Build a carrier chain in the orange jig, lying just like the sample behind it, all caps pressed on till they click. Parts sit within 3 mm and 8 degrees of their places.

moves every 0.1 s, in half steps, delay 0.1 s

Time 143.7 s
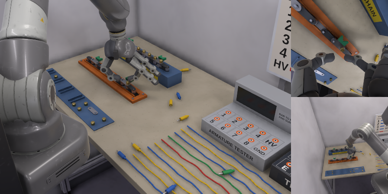C533 R468675537506600500600494494025t500474658i530624657m500523660r470624657e428536477

R414502408499426504500
R413508406499426504500
R422522416497434503500
R437534433497446503500
R462540460497466503500
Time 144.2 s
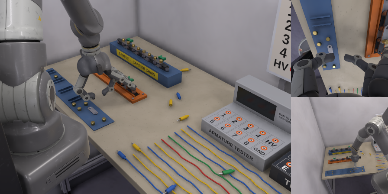C533 R447679514503600502583496555025t500474658i530624657m500523660r470624657e428526464

R483538481499484502500
R494524493
hold
hold
hold
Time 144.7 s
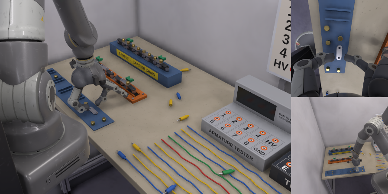C533 R444685512502600502579497561025t500474658i530624657m500523660r470624657e429528467

hold
hold
hold
R500512502t500501500m500499500
R500522502t500504499i500496503m500495498r500497503
R500524502t500501500i500500501m500498500r500500501
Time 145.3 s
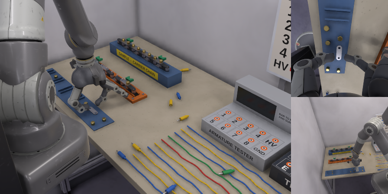C533 R444686512502600502579498561025t500475658i530624657m500523660r470624657e430529469

R500516500t500504499i500496503m500494498r500496504
R500508500t500501500i500502498m500499500r500501499
Rt500500501i500503498m500502501
Rr500503497
Rm500502501r500503497
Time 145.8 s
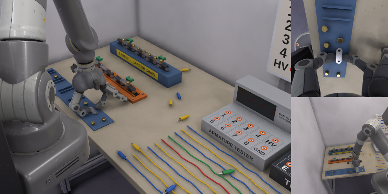C533 R444689512502600501579498561019t500478657i530625657m500520659r470622659e430531471

R500504500t500503501m500496500
Rt500504501r500503497
R500506500m500496500
Rt500503501m500496500
R502506501t500502501m500496501
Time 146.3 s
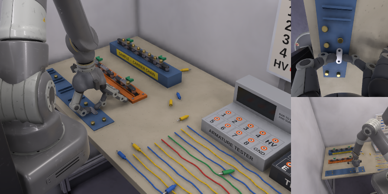C533 R444689512502600501579498561012t500481657i530625657m500517659r470621660e430531471

Rt500502501
Rt500499500i500499501m500499499r500503497
Rt500501499i500496504m500497498r500499500
Ri500492507r500496503
Rt500502500i500491507m500496499r500495504
Ri500492507r500497502
